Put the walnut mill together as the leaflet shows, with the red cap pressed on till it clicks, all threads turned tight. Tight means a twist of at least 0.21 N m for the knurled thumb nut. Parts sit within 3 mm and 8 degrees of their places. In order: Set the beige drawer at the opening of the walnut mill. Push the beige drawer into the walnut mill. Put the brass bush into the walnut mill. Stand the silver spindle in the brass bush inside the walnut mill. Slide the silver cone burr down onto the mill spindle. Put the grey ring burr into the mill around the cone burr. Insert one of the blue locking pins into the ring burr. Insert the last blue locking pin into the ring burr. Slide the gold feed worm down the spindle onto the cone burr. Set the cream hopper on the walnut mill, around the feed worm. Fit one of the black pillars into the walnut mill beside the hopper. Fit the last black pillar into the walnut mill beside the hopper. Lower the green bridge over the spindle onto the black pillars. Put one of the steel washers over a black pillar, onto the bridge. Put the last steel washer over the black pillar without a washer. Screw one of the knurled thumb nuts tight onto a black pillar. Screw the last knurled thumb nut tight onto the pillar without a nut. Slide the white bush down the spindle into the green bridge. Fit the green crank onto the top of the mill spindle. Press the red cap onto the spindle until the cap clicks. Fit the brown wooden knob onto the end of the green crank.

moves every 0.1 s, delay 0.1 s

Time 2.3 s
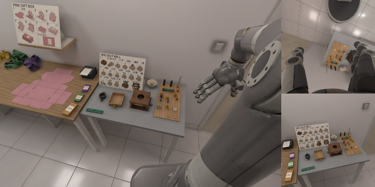C548 R594625357500600500400500495152t500408676i530590678m500590678r470590678e548526275

hold
B505500504
B518500512
B534501524
B545501532
R498501503 B550502535
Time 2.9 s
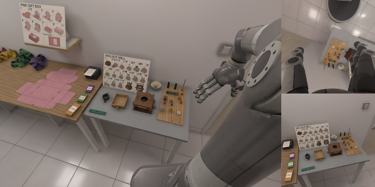C548 R594625357500600500400500495152t500408676i530590678m500590678r470590678e548526273

B548501533
B539501526
B524500517
R501499497
hold
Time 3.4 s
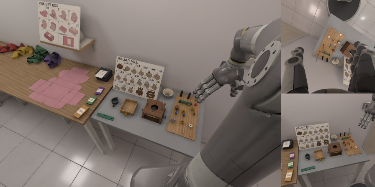C548 R594626357500600499400500495152t500408676i530590678m500590678r470590678e548526274

hold
hold
hold
hold
R490506503500501500500t500502500i500498500m500498500r500498500
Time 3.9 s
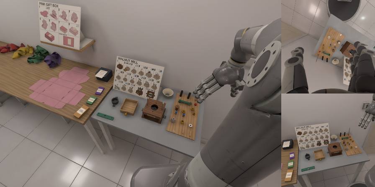C548 R594625357500600500400500495152t500408676i530590678m500590678r470590678e548526275

R478515508500502500500t500511500i500489500m500489500r500489500
R467522511500502500500t500512500i500488500m500488500r500488500
R460525513500503500500t500510499i500489499m500489499r500489499
R457527514500504500500t500508499i500497499m500497499r500497499
R456529515500504500500t500506500i500496500m500496500r500496500
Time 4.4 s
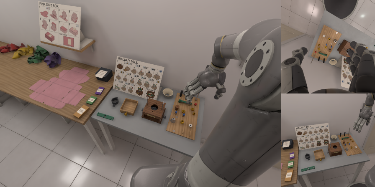C548 R579635363500600500400500500133t500420676i530576678m500576678r470576678e547527278

R455529515501503500500t500498500i500498500m500498500r500498500
R455529514501503500500t500505502i500493501m500493501r500493501
R455528515501503501500t500502499i500498500m500498500r500498500
R456529515500504501500t500506501i500497501m500497501r500497501
R456529515500504500500t500513501i500493501m500493501r500493501
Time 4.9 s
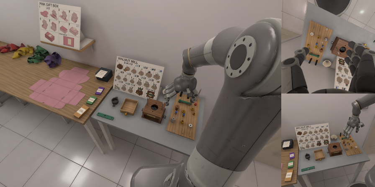C548 R554652371500600500400500507123t500425677i530572678m500572678r470572678e547529287

R456528515501503500500t500500499i500499500m500499500r500499500
R455528515501503501500t500506500i500497500m500497500r500497500
R455529515501503501500t500494498i500505499m500505499r500505499
R456529515501504500500i500504499m500504499r500504499
R456528515501504500500t500495499
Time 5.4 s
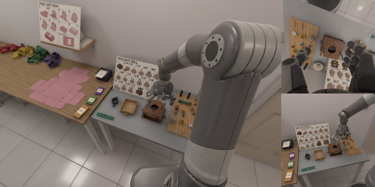C548 R529668379500600499401500514117t500429677i530570679m500570679r470570679e545535303

R456528514501503501500
R457528515501503501500
R456529515501504500500
R456529515501504500500
R456529515501503501500
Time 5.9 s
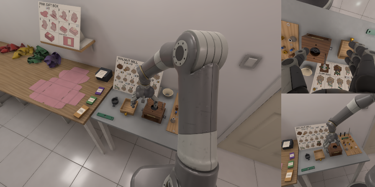C548 R505684388501600500402501522123t500426676i530572678m500572678r470572678e535546320

R456528515500503501500
R456528515500503500500
R457529515501504500500
R462528513
R469526511501502501500
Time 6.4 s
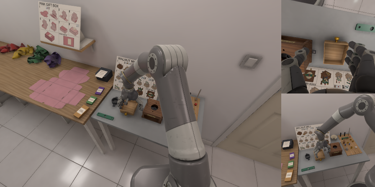C548 R481700396501600499404501528123t500426676i530572678m500572678r470572678e520562334

R481522507501502501500
R492518504
R500510502
R501503500
hold
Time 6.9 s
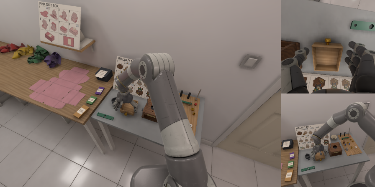C548 R474710399500600500405500530123t500426676i530572678m500572678r470572678e513572340

hold
R501507499
R501514498
R501515499
R500512500
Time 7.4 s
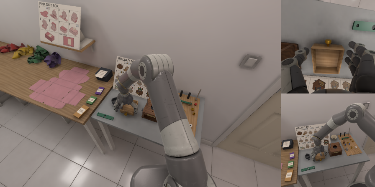C548 R474713398500600500405500530123t500426676i530572678m500572678r470572678e513574341

R500507500
R500502500
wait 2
Rt500511500i500491500m500491500r500491500
Rt500515500i500488500m500488500r500488500
Rt500513500i500488500m500488500r500488500
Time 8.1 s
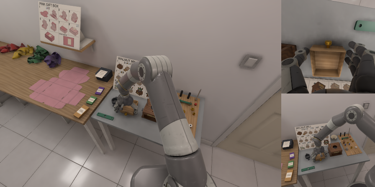C548 R474716398500600500405500530120t500427676i530571678m500571678r470571678e512576342

Rt500495500i500488500m500500501r500500501
Rt500499501i500500501m500497501r500497501
Rt500511502i500497501m500492501r500492501
Rt500522500i500494500m500487500r500487500
Rt500524500i500491500m500487500r500487500
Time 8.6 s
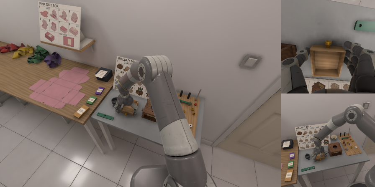C548 R474716398500600500405500530109t500431676i530559679m500564679r470564679e512576342

R500495498t500525499i500490500m500482500r500483500
R500484495t500525499i500492500m500480500r500480500
R502479485500501500500
R504483467500502500500m500479500
R505487455
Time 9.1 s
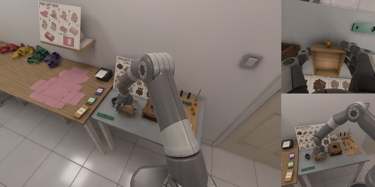C548 R474711395500600500405500531106t500435676i530546679m500565678r470564678e513570339

R505488450500502500500
R506488449
R508488449500502499500
R517492455
R531498463499502500500
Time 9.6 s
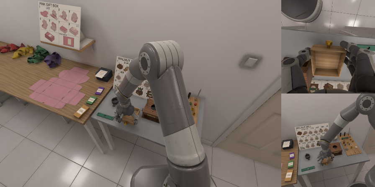C548 R477704369500600501406499534106t500435676i530546678m500565678r470564678e513553325

R543504474
R548510484499502500500
R545513489
R539512492499502499500
R530509494
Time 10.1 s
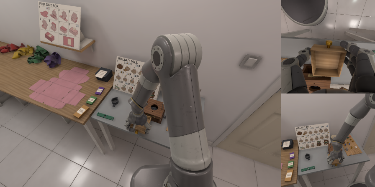C548 R498707355499600500407499537106t500435676i530546678m500565678r470564678e522548321

R519507496
R510507498
R504508500
R501506500
hold
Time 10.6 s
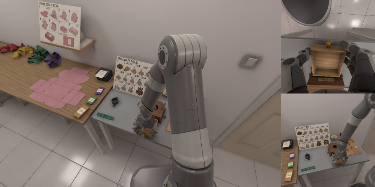C548 R508712353500600500408500538106t500435676i530546678m500565678r470564678e525550324

R500500500501500500500
hold
hold
R502499501501499500500
R504499503501498499500
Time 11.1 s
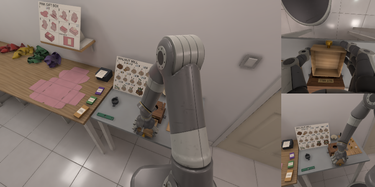C548 R508713353500600500408500538106t500435676i530546678m500565678r470564678e525550324

R506499507
R506499511
R507499516
R507500520
R509500522
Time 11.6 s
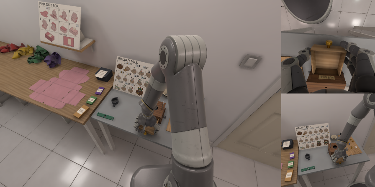C548 R511712358501600501407500537106t500435676i530546678m500565678r470564678e527551326

R509500523
R508500520501500500500
R506499515
R503499508
hold
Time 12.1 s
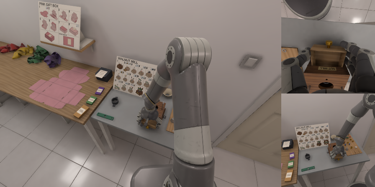C548 R515713368501600501407500537106t500435676i530546678m500565678r470564678e533554329

hold
hold
Rt500512500m500489500r500490500
Rt500499500m500500501r500500501
Rt500499500i500502500m500502500r500502500
Rt500498500i500503500m500503500r500503500
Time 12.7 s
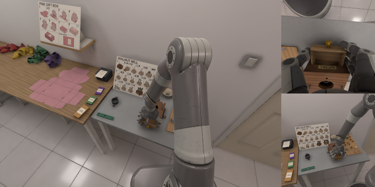C548 R516713369501600501407500537108t500434676i530546678m500565678r470565678e533554329

Rt500497500i500505500m500503500r500503500
Rt500493500i500512500m500508500r500508500
Rt500491500i500523500m500510500r500510500
Rt500494500i500522500m500506500r500506500
Rm500500499r500500499
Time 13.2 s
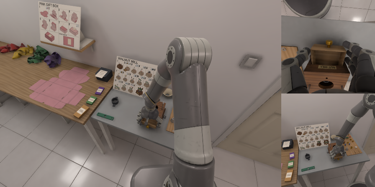C548 R516712369501600502407500537123t500427676i530558679m500574678r470574679e533554329

Rm500496500r500497500
Rt500500499
Ri500500499r500499500
R498500495m500499500
R494500485
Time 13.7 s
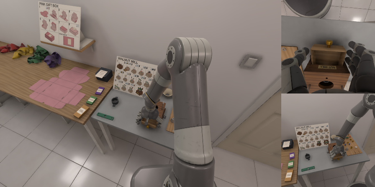C548 R516712369501600502407500537124t500426676i530572679m500573678r470573678e533554329

R492499473499500500500
R492497464498500499500
R499496463495500496500
R510496469491500493500
R518496475488500491500
